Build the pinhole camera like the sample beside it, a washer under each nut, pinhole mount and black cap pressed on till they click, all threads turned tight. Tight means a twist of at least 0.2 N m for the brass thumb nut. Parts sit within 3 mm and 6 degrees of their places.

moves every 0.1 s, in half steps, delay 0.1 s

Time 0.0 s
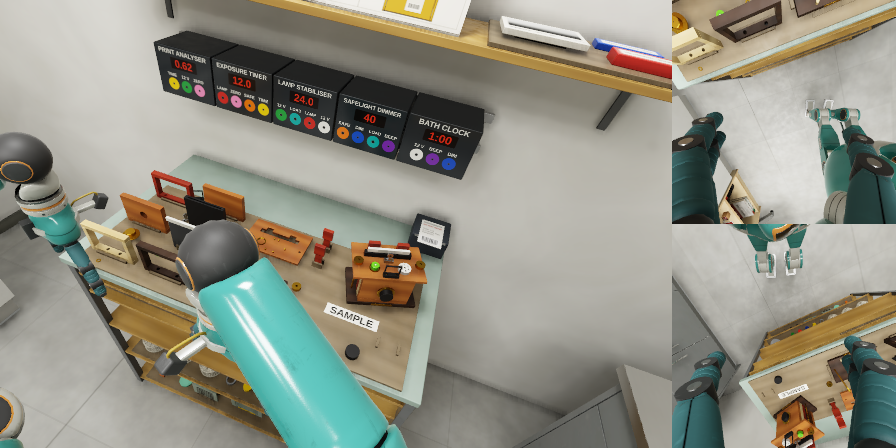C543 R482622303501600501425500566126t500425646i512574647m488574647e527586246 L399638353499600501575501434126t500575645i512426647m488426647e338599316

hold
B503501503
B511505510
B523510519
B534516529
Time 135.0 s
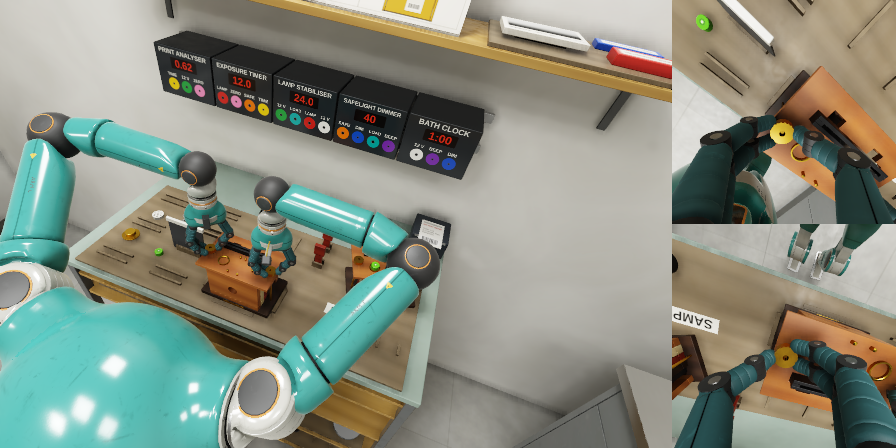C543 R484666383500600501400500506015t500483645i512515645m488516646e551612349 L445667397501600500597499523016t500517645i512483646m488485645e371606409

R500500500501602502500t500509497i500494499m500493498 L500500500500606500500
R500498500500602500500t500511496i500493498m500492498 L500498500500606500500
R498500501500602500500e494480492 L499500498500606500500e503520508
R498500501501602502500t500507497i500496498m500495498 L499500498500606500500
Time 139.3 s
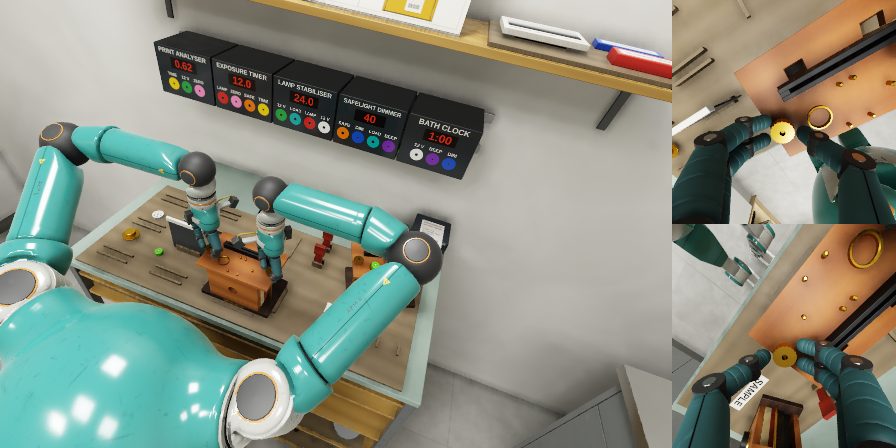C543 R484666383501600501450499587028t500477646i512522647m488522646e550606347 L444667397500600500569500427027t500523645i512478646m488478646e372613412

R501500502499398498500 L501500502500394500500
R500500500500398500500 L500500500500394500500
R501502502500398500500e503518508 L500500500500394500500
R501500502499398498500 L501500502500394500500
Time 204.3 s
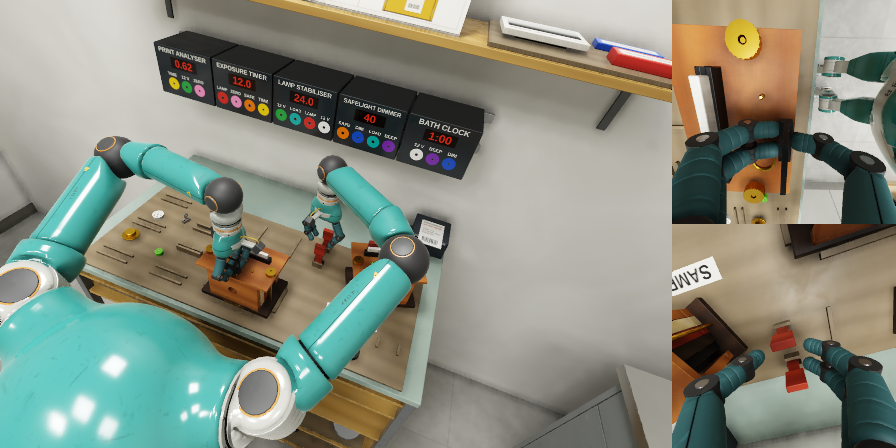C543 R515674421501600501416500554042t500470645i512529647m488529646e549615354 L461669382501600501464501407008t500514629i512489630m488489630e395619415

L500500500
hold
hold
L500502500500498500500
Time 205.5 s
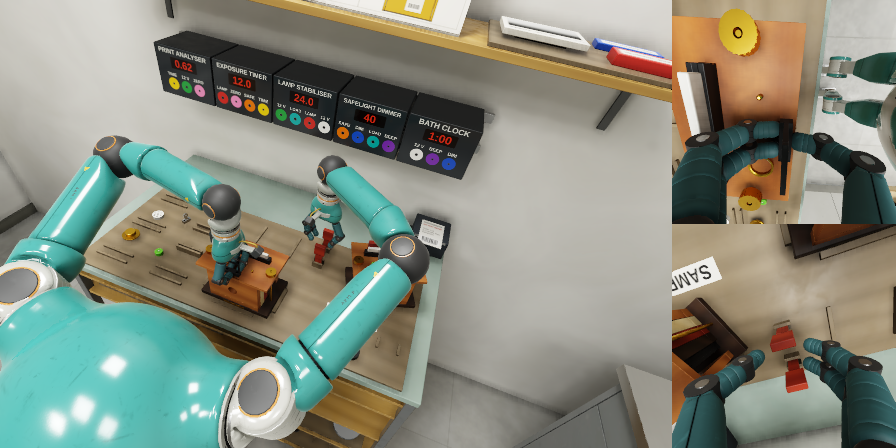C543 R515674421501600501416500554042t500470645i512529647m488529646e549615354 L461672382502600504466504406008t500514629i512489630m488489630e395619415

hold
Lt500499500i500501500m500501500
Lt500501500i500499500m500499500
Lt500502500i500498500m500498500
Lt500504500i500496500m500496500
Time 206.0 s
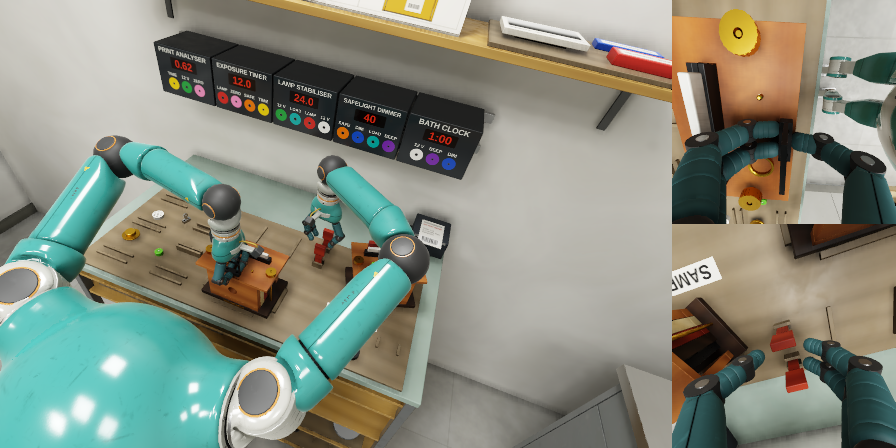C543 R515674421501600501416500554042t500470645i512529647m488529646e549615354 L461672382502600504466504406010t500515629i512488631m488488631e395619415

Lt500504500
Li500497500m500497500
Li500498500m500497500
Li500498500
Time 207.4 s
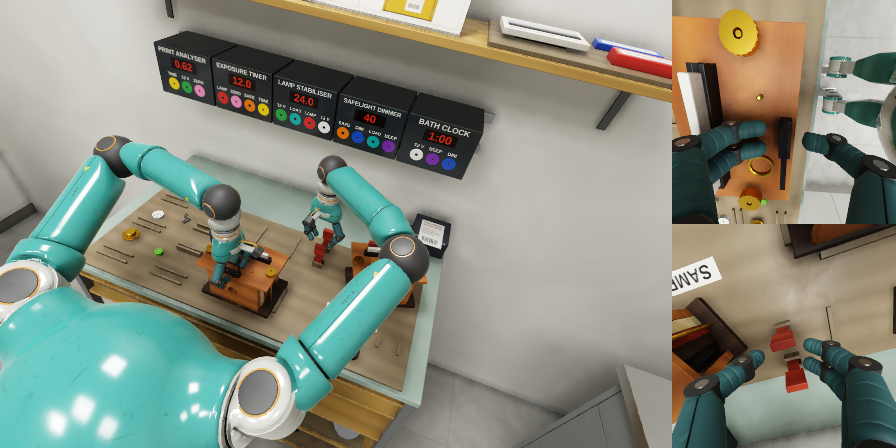C543 R515674421501600501416500554042t500470645i512529647m488529646e549615354 L461672382502600504466504406035t500527630i512475631m488475631e395619415

hold
L500484500
L500456500
L496430508
L486418521
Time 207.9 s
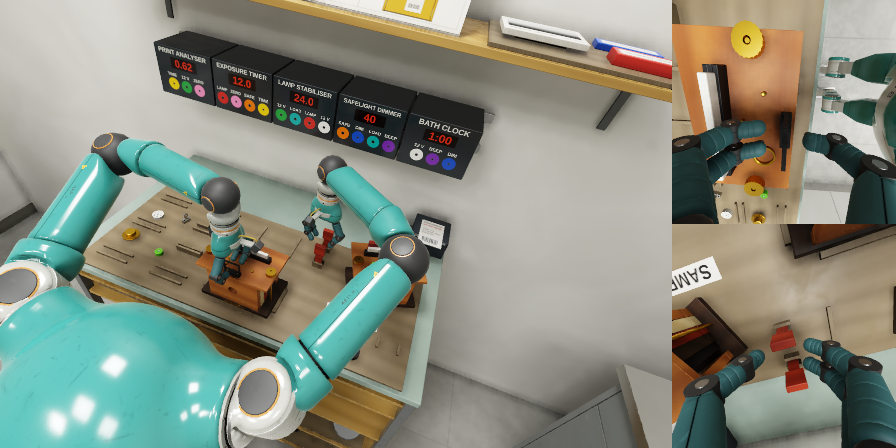C543 R515674421501600501416500554042t500470645i512529647m488529646e549615354 L461666382502600504466504406035t500527630i512475631m488475631e395617414

L467434539
L448468564498502501500
L437500579e418518507
L433524585e411526504
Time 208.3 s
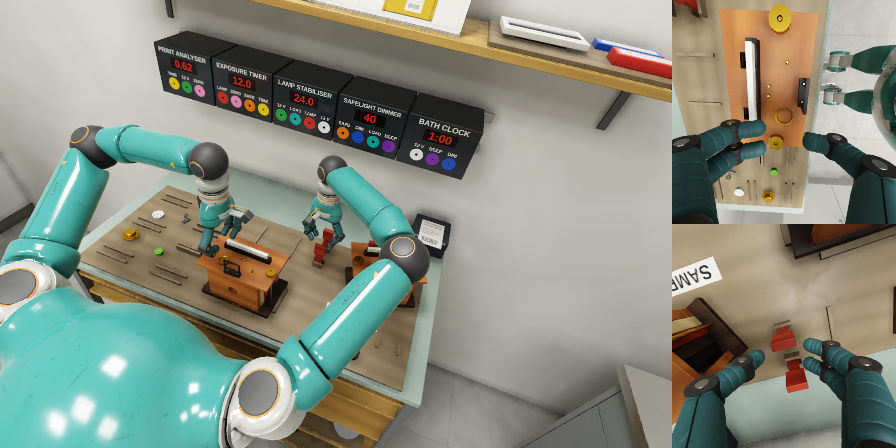C543 R515674421501600501416500554042t500470645i512529647m488529646e549615354 L453655392502600503465503406035t500527630i512475631m488475631e386613413

L433534585
L433536585498502501500
L435536586
L436538585
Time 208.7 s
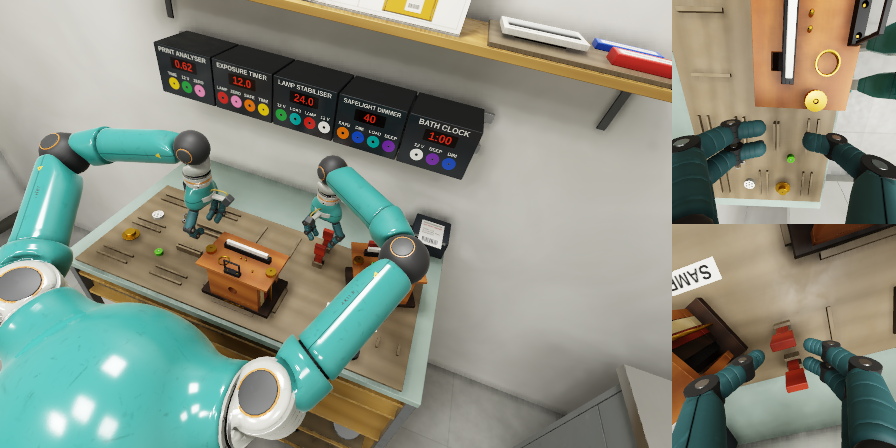C543 R515674421501600501416500554042t500470645i512529647m488529646e549615354 L438662411501600502464502407035t500527630i512475631m488475631e367620414

L435536583
L435536583500500503500e449518485
L433536585e454516485
L436536585500502500500e459516485
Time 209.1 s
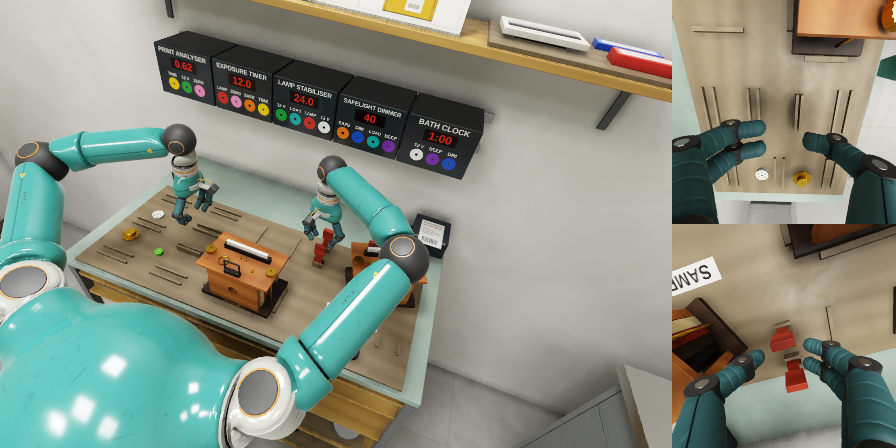C543 R515674421501600501416500554042t500470645i512529647m488529646e549615354 L424670429500600501464501407035t500527630i512475631m488475631e354626411

L435536583500502500500
L435536583
L443544575
L454556559500500500500
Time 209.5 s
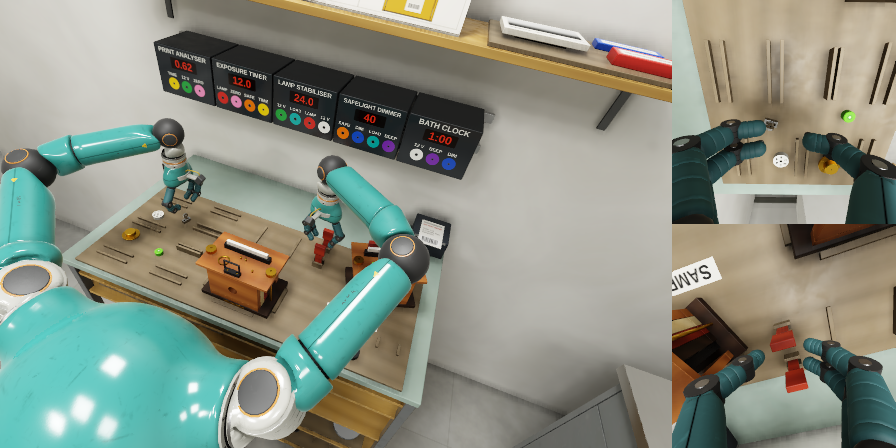C543 R515674421501600501416500554042t500470645i512529647m488529646e549615354 L410678447500600500464500407035t500527630i512475631m488475631e347630409

L470562537
L486560518
L496544505
L500520500
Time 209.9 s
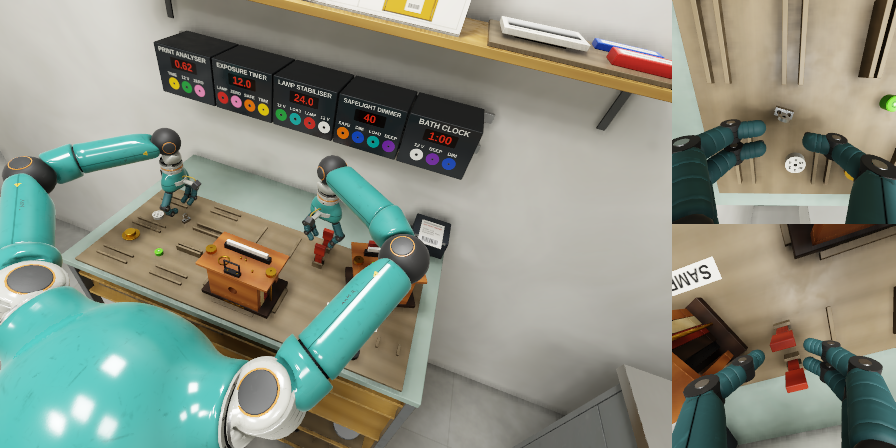C543 R515674421501600501416500554042t500470645i512529647m488529646e549615354 L404691454500600500463500407035t500527630i512475631m488475631e345635409

L502504499
hold
hold
L500516503500494500500
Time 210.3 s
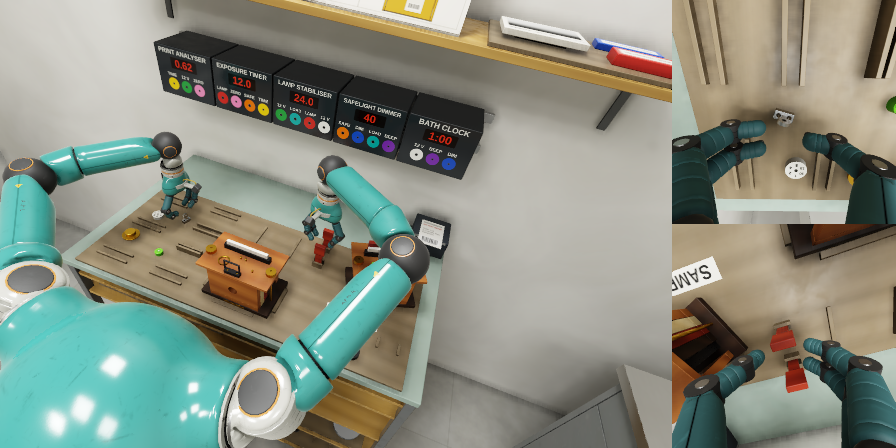C543 R515674421501600501416500554042t500470645i512529647m488529646e549615354 L404692454500600500463500407035t500527630i512475631m488475631e345636409

L498532504500488500500
L500542503500490500500
L501540502
L500534500
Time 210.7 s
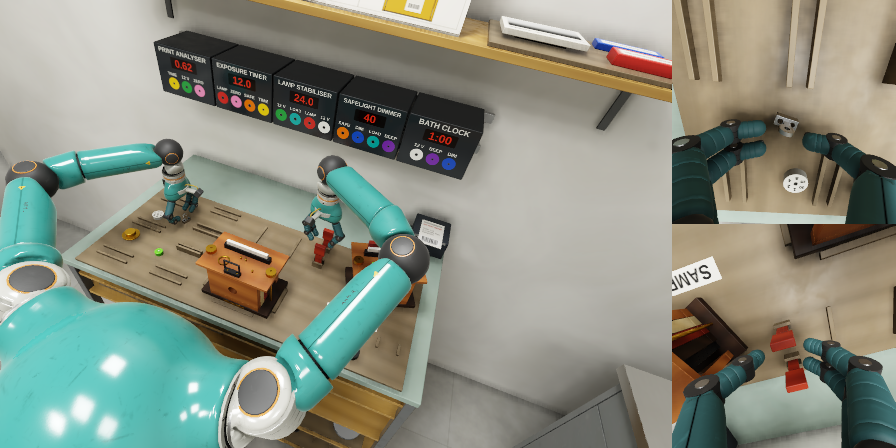C543 R515674421501600501416500554042t500470645i512529647m488529646e549615354 L404699454500600500469500405035t500527630i512475631m488475631e345639409

L500524500
hold
L500504500
hold
hold
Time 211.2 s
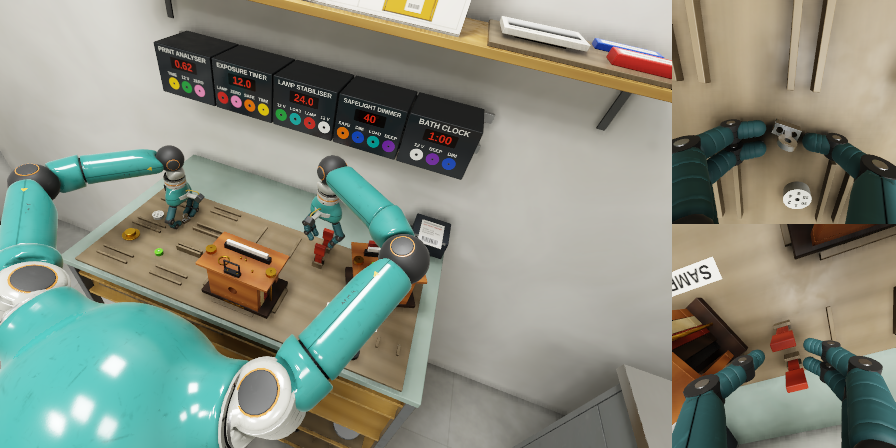C543 R515674421501600501416500554042t500470645i512529647m488529646e549615354 L404703454500600501469501405035t500527629i512475630m488475630e345641409

Lt500494500i500505500m500505500
L500502500
hold
Li500505500m500505500
Lt500498500i500505500m500505500
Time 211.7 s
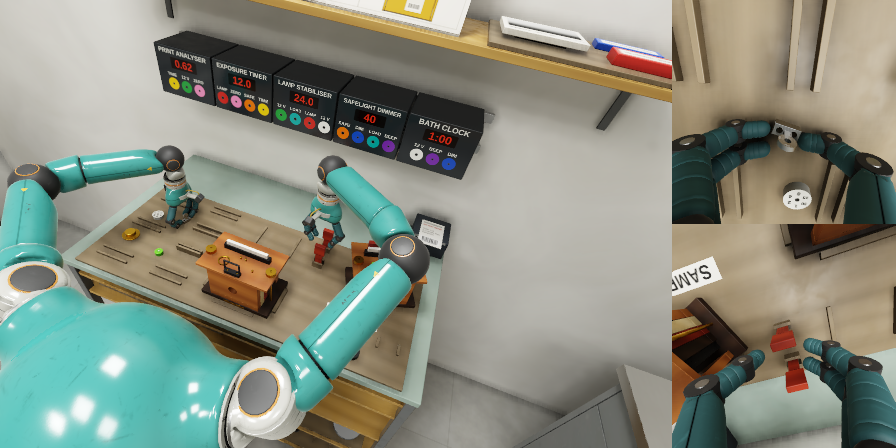C543 R515674421501600501416500554042t500470645i512529647m488529646e549615354 L404703454500600500469500405025t500522629i512479630m488479630e345641409

hold
Lt500500501i500500501m500505500
Lt500502500i500499500m500505500
hold
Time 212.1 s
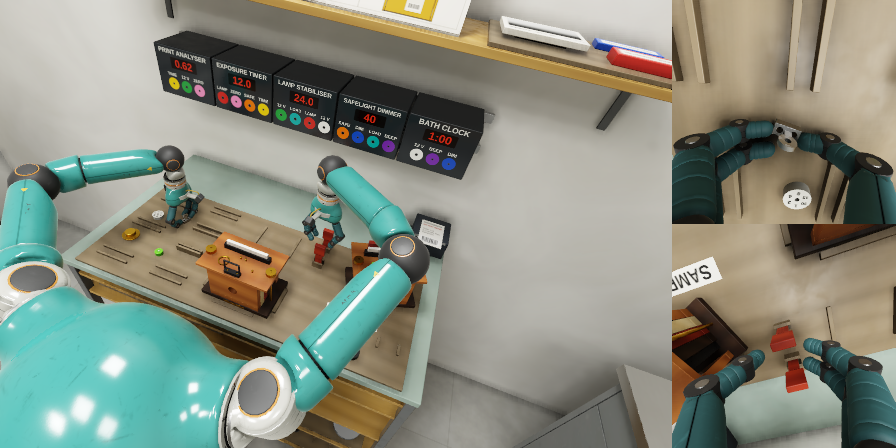C543 R515674421501600501416500554042t500470645i512529647m488529646e549615354 L404703454500600500469500405021t500521629i512482631m488485630e345641409

Lm500505500
Lm500505500
hold
Lm500505500
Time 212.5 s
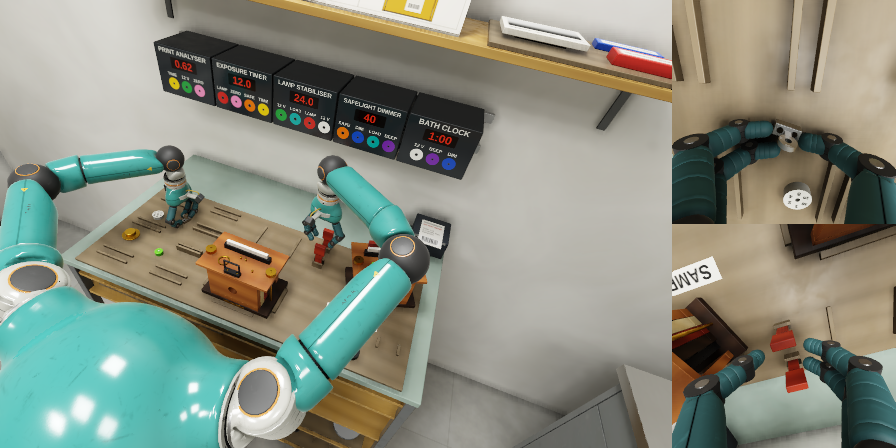C543 R515674421501600501416500554042t500470645i512529647m488529646e549615354 L404703454500600501469500405020t500522629i512481630m488490630e345641409

Lm500504500
Lm500504500
Lt500496500i500502500m500500499
Lt500494499i500504499m500501499
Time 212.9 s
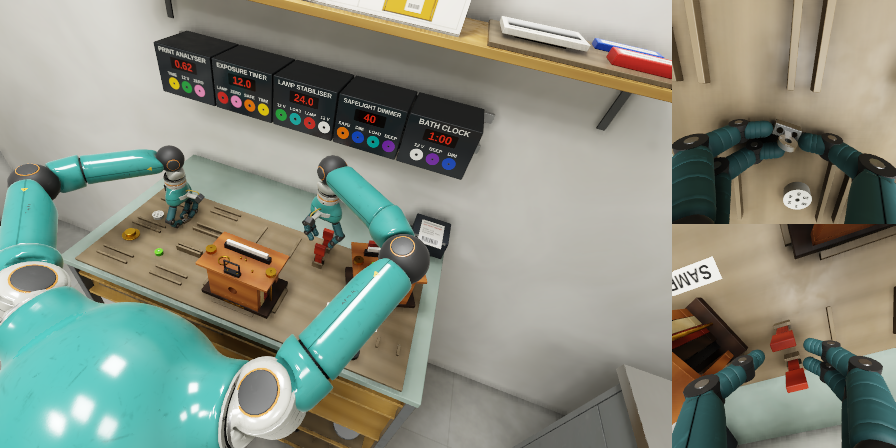C543 R515674421501600501416500554042t500470645i512529647m488529646e549615354 L404703454500600501469500405017t500522629i512481630m488494630e345641409

Lt500493499
Li500504499
Li500505499m500502500
L500498500
L500494500
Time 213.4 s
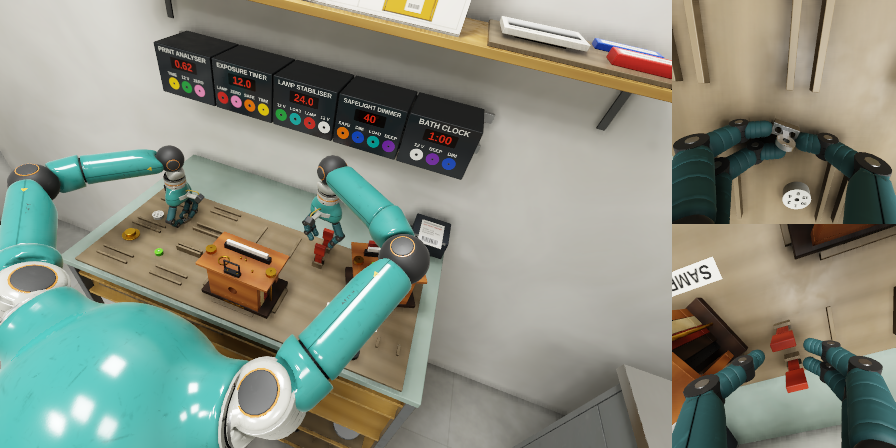C543 R515674421501600501416500554042t500470645i512529647m488529646e549615354 L404703454500600500469500405013t500519629i512481631m488495629e345641409

L501480502
L501460502e503480500
L503442498500496500500e506470501
L507426490500492500500
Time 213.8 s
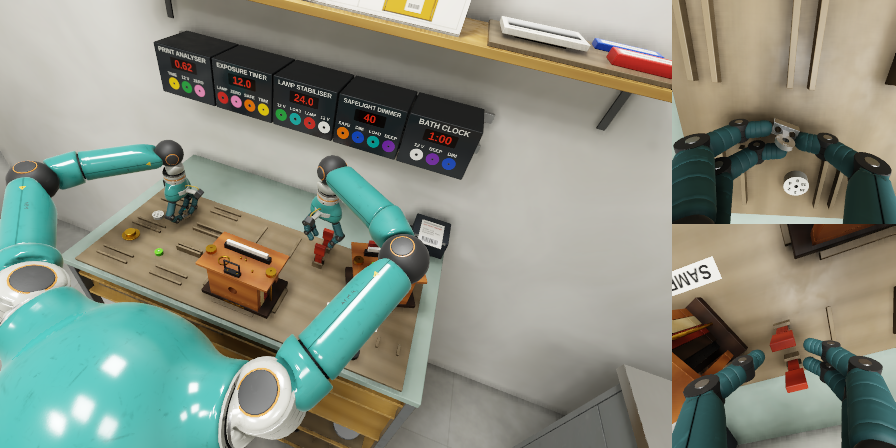C543 R515675421501600501416500554042t500470645i512529647m488529646e549615354 L404697454500600500469500405013t500519630i512481631m488496629e345639409

L519416478500484500500
L531420467498474501500
L545432454498462501500
L557446443500452500500
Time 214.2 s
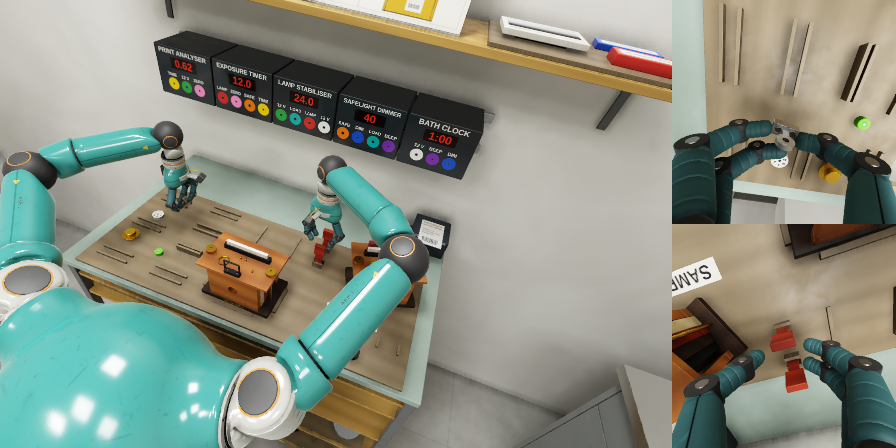C543 R515674421501600501416500554042t500470645i512529647m488529646e549615354 L409680449500600500484500401013t500519630i512481631m488496629e347632409

L563458433500444500500
L568466427500440500500
L569468429500438500500e541476512
L569470429497438500500e546472511
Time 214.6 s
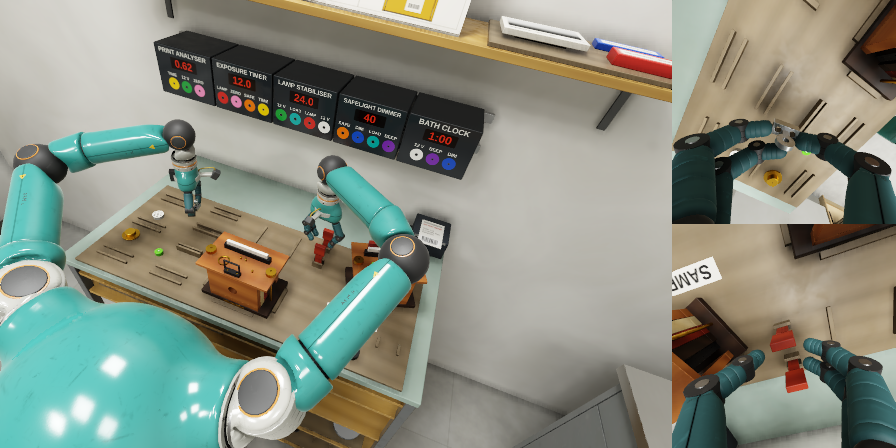C543 R515674421501600501416500554042t500470645i512529647m488529646e549615354 L423671434500600501525501403013t500519630i512481631m488496629e353628411

L569470429497438500500
L569468426500438500500
L571468427500438500500
L568470427499438498500
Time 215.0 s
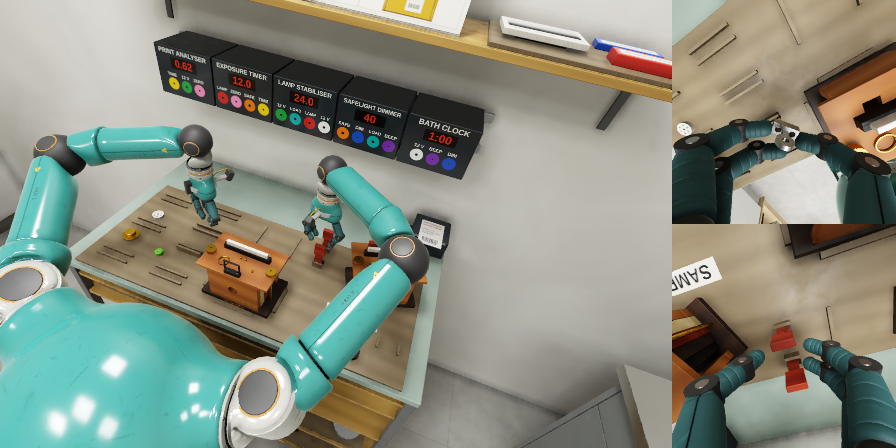C543 R515674421501600501416500554042t500470645i512529647m488529646e549615354 L438664419500600501565501424013t500519630i512481631m488496629e364622413

L569470429499438498500
L569468429500438500500e568458494
L567474430500440500500e572456489
L566482431500442500500e569462486
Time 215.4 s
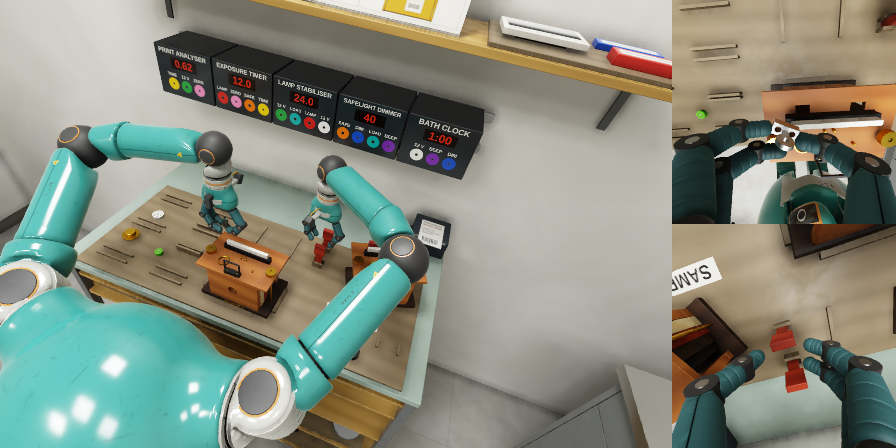C543 R515674421501600501416500554042t500470645i512529647m488529646e549615354 L453658403500600501592500461013t500519630i512481631m488496629e379614413

L556506441500450500500
L541534457499462498500
L525552474499476498500
L512556489
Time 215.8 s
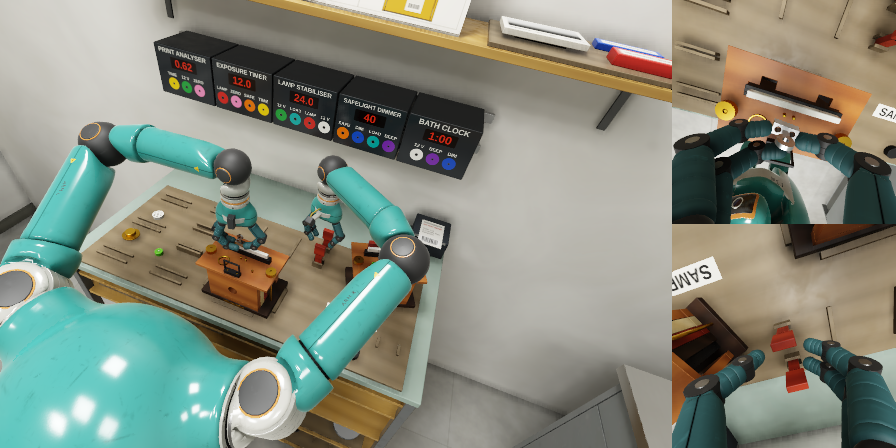C543 R515674421501600501416500554042t500470645i512529647m488529646e549615354 L464661392500600500600500492013t500519630i512481631m488496629e392609411

L503542498500496500500
L500520500
hold
hold
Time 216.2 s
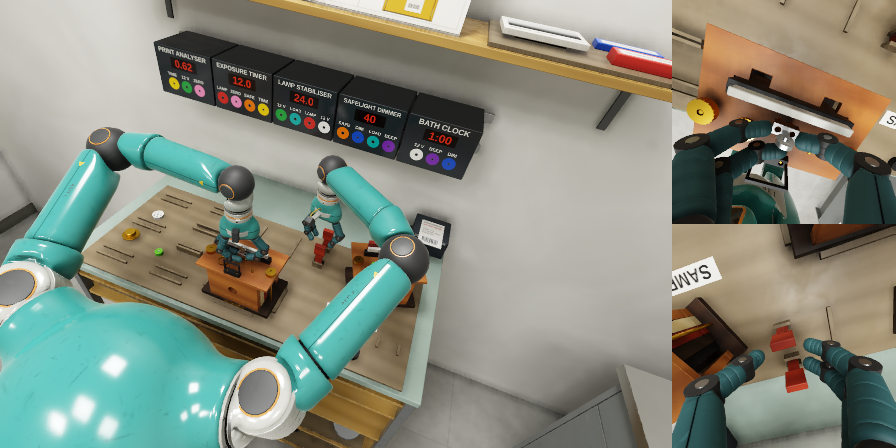C543 R515674421501600501416500554042t500470645i512529647m488529646e549615354 L465668391500600500600500495013t500519630i512481631m488496629e394613413

R500516500 L500502500500498500500
R503532500 L501506502500496500500
R503534500 L501508502
R500526500 L500510500500498500500
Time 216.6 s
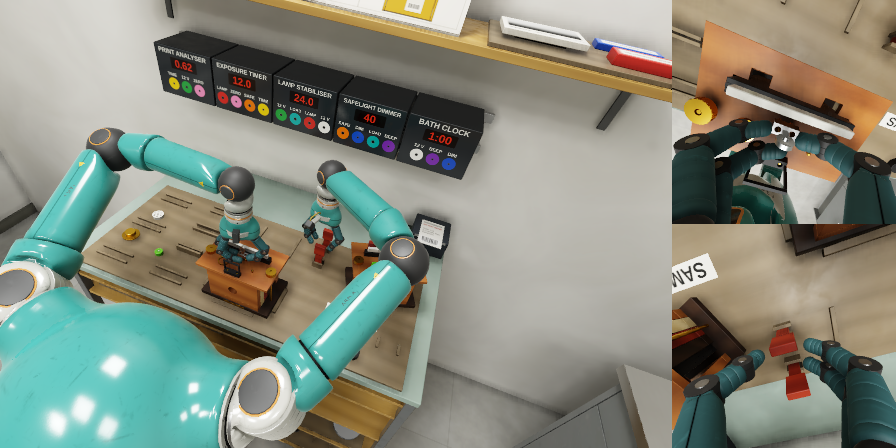C543 R515679421501600501416500554042t500470645i512529647m488529646e549617354 L465669391500600500600500497013t500519630i512481631m488496629e394613413

R499514498 L500510500
L500508500
L500508500
L500508500
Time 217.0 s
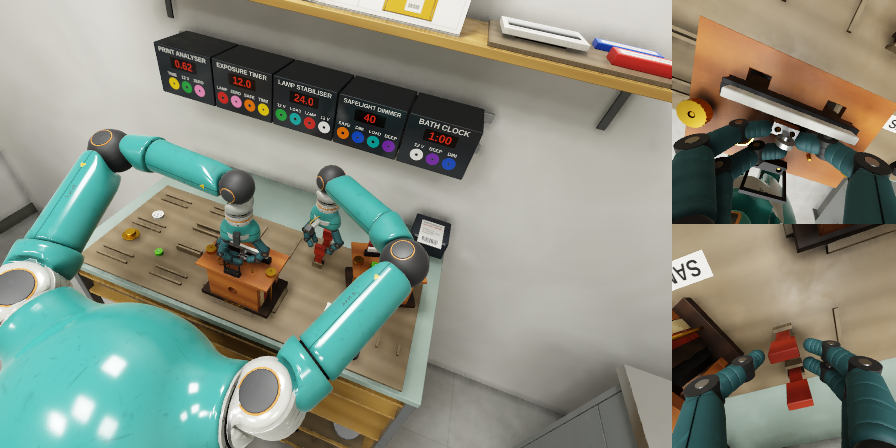C543 R515681421501600501416500554042t500470645i512529647m488529646e550618354 L465671391500600500600500498013t500519630i512481631m488496629e394614413

hold
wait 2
Rt500505500i500495500m500495500 Lt500498499i500503499
Lt500499500i500501500
Rt500505500i500495500 Lt500502500i500499500m500498500
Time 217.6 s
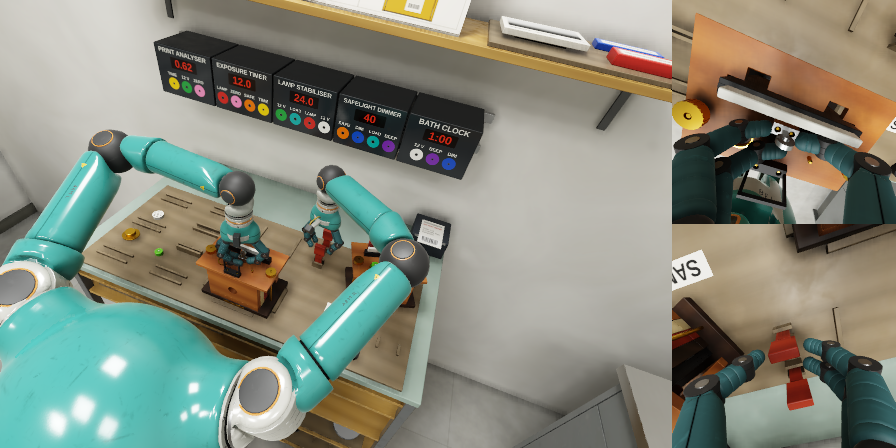C543 R515681421501600501416500554041t500471645i512529647m488528646e550618354 L465672391500600500600500498013t500519630i512481631m488496629e394615413

Rt500505500i500495500m500495500 Lt500503500i500497500m500497500
Rt500505500i500495500m500495500 Lt500505499i500496499m500495500
Rt500505500i500495500 Lt500507500i500492500m500487501
Rt500499500i500499500m500495500 Lt500505500i500496500m500484501
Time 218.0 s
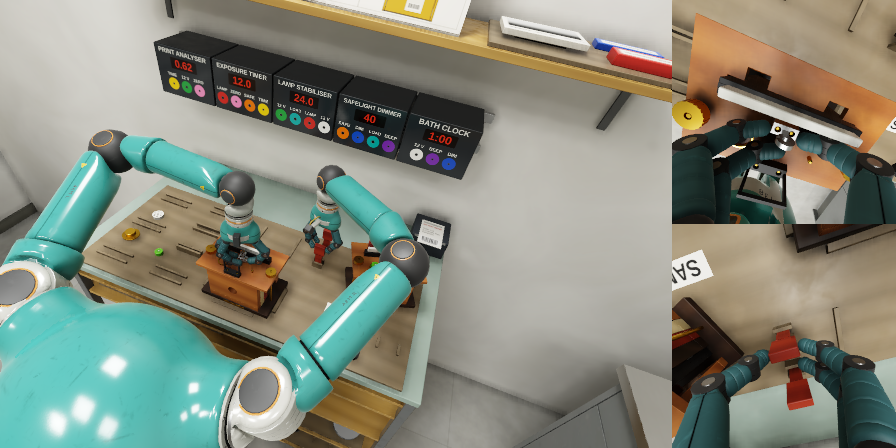C543 R515681421501600501416500554028t500477645i512523647m488522646e550618354 L465672391500600500600500498018t500521630i512478631m488494629e394615413

Rt500499500m500495500 Lt500502500i500500499
Ri500500499 Li500503499
Rm500495500 Lm500496500
Rm500495500
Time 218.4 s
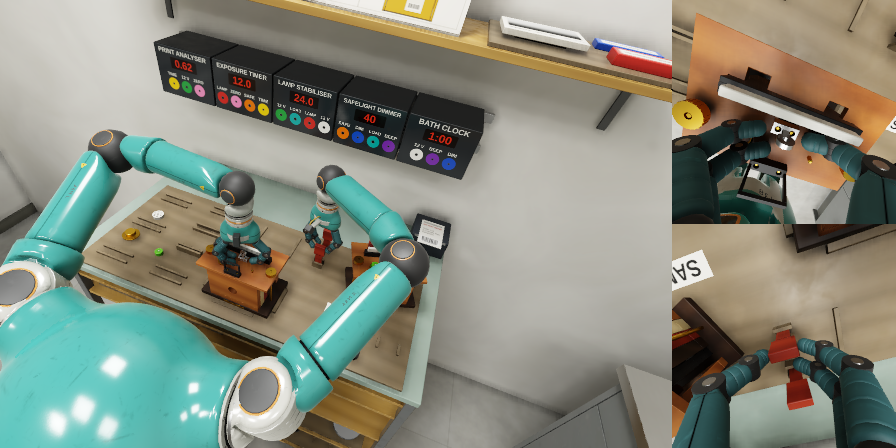C543 R515681421501600501416500554026t500476646i512523647m488517646e550618354 L465672391500600500600500498031t500526629i512476631m488479630e394615413

hold
Rm500495500
Rm500495500
Rm500495500
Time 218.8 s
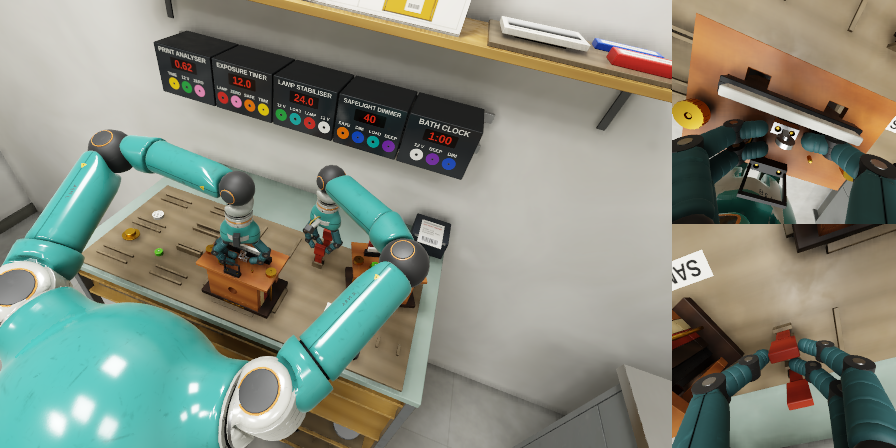C543 R515681421501600501416500554024t500476646i512523646m488512646e550618354 L465672391500600500600500498031t500525629i512477630m488477630e394615413

Rm500495500
Rm500495500
Rt500504499i500498500m500499499 Lt500500501
Rt500508498i500495499m500497498
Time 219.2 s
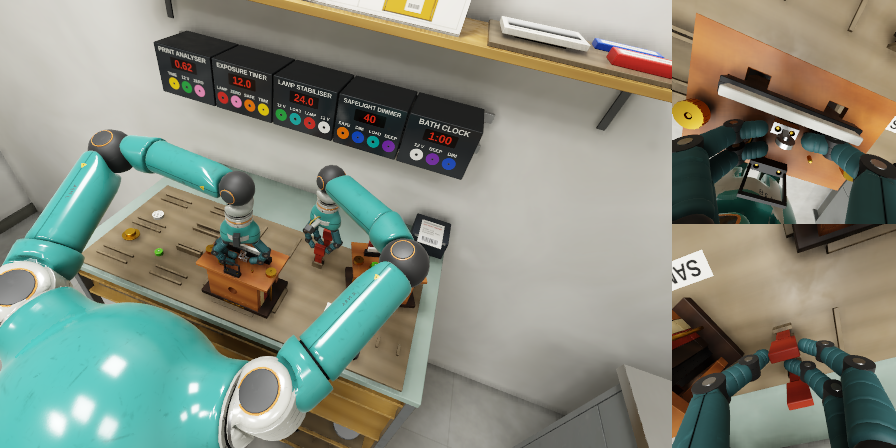C543 R515681421501600501416500554021t500476646i512523646m488506647e550618354 L465672391500600500600500498031t500525629i512477630m488477630e394615413

Rt500511497i500493498m500496497
R500486500t500509497i500492498 L498486501
R500458500i500490497m500496498 L498460501
R494434499i500489497 L486436505
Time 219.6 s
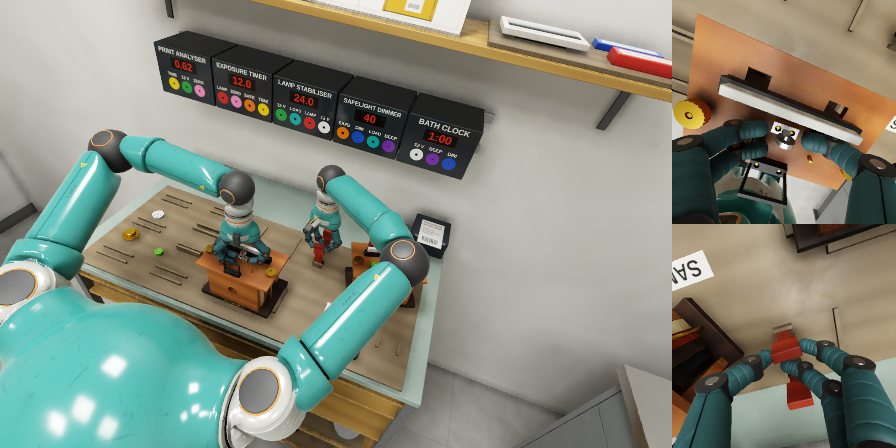C543 R515680421501600501416500554016t500481645i512524647m488503644e550618354 L465671391500600500600500498031t500525630i512477630m488477630e394614413

R487422492e485462496 L470426513t500499499
R472422483m500499500e486458491 L446434525
R455424473499502498500e482460493 L426454535
R438432464499502498500e481462494 L413472540t500499500
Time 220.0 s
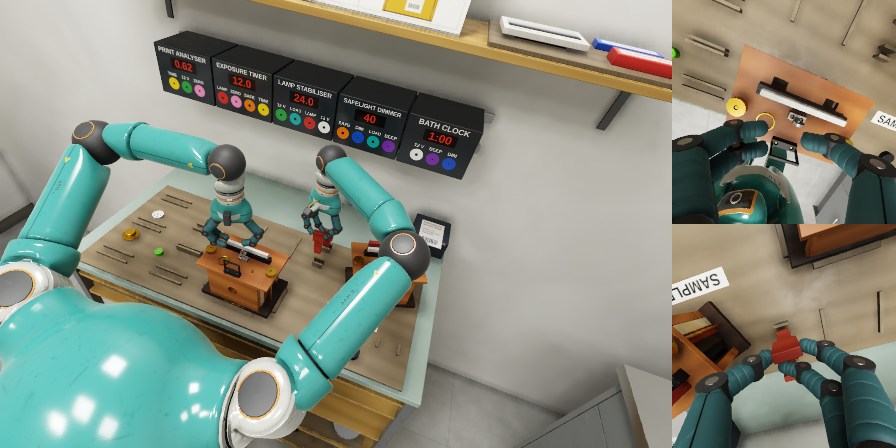C543 R512665420500600501416500554014t500481645i512524647m488500643e547611353 L459657394500600500600500498031t500525630i512477630m488477630e387609411

R425440456e478462494 L406484545
R419446451 L405486546e404506484
R417450449500502500500 L406488545
R417448452 L408486544
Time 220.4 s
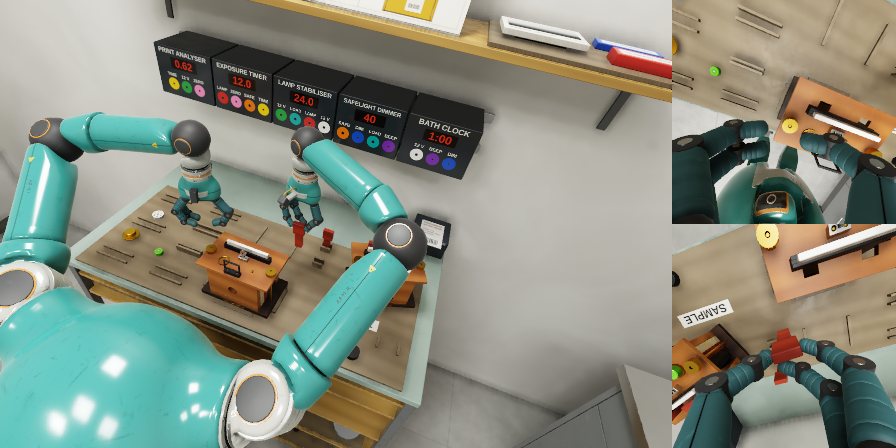C543 R497652411501600501416501555014t500481645i512524647m488500643e543603352 L439652404500600500600500498030t500524629i512477630m488477630e367610409

R420454453 L406488545
R434474462 L405486546
R462508476 L405488546
R484526489 L406488545e430510460
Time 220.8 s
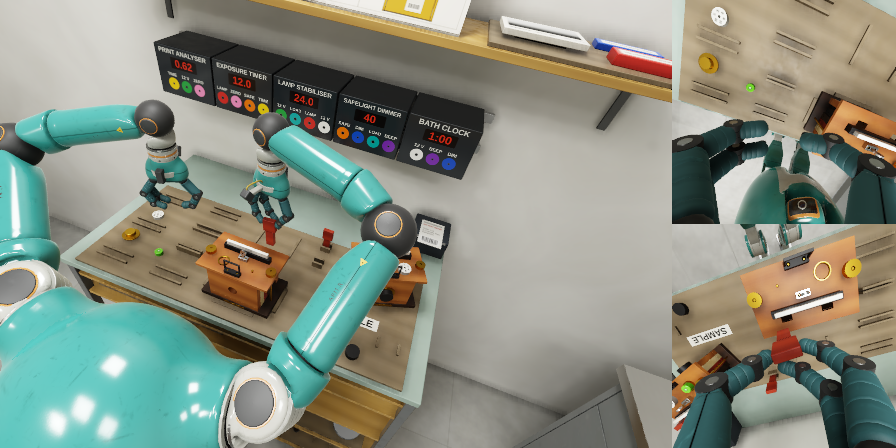C543 R480642401501600501417500555014t500481645i512524647m488500643e536596352 L419649413500600500600500498030t500524629i512477630m488477630e348613404

L407486547500500500500e439506458
L409486545
L408488544
L423498537
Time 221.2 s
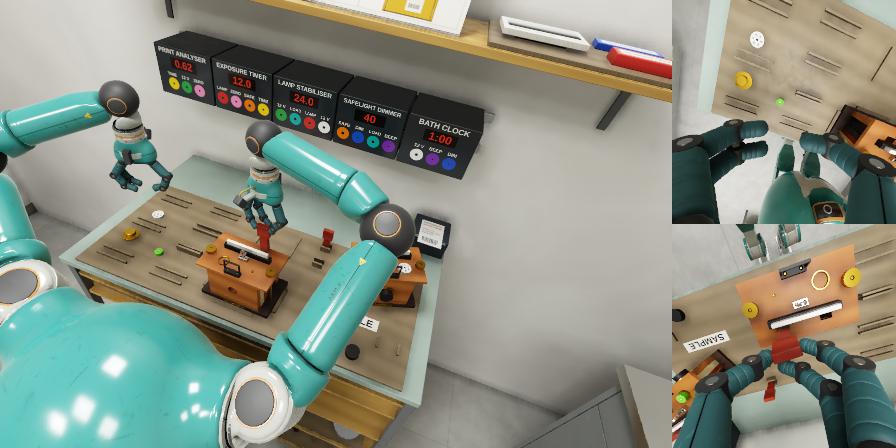C543 R478646399501600501417500555014t500481645i512524647m488500643e536597353 L398646423500600500600500498030t500524629i512477630m488477630e335615395

L449514525
L472520513
hold
hold
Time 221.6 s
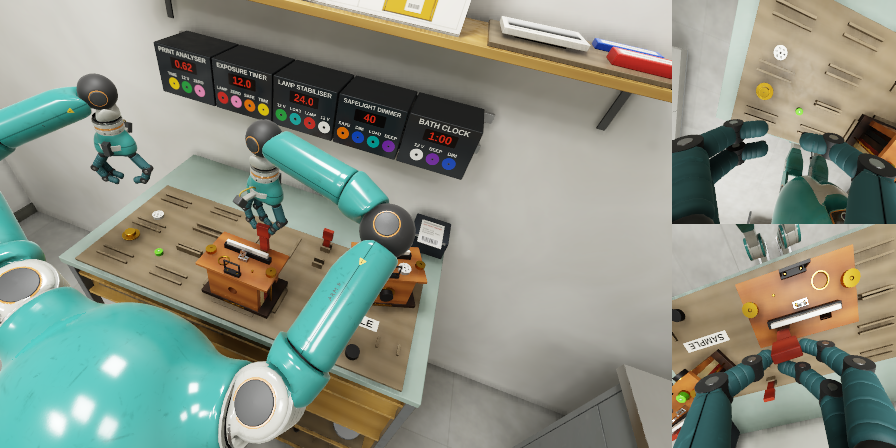C543 R478646399501600501417500555014t500481645i512524647m488500643e536597353 L386648429500600500600500498030t500524629i512477630m488477630e329617390

hold
hold
Lm500500501
Lt500506506i500494506m500494506
Rt500506498i500488496 Lt500519514i500479515m500479515
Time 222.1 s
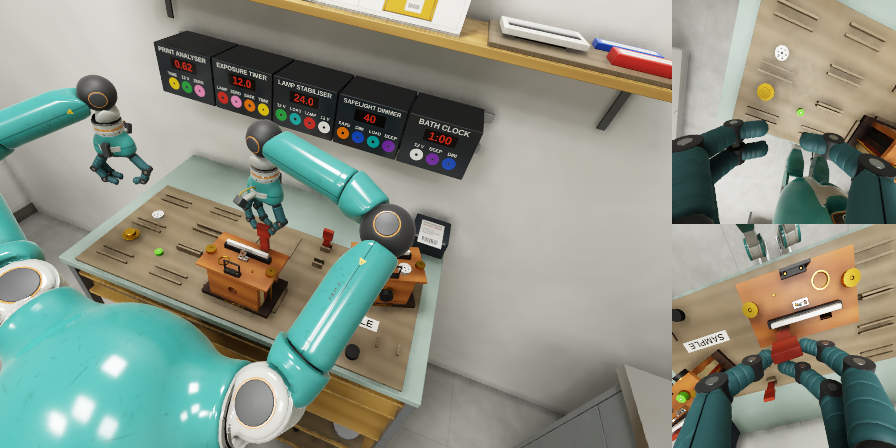C543 R478646399501600501417500555014t500481645i512524647m488500643e536597353 L386648429500600500600500498030t500524629i512477630m488477630e328617390

Lt500539517i500461517m500461516
Lt500539511i500457510m500457510
Lt500532502
Lt500518498i500485498m500485498
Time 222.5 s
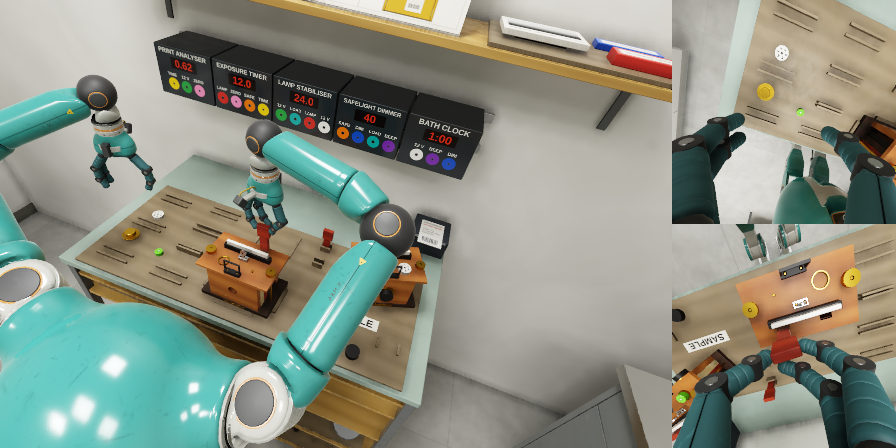C543 R478646399501600501417500555014t500480645i512523646m488500643e536597353 L386648429500600500600500498099t500558647i512441648m488441648e328617390

Li500495499m500495499
hold
R500502500500502500500 L501504504500502500500t500495500i500504500m500504500
R502508499500504503500 L498522521500508500500t500487500i500512500m500512500
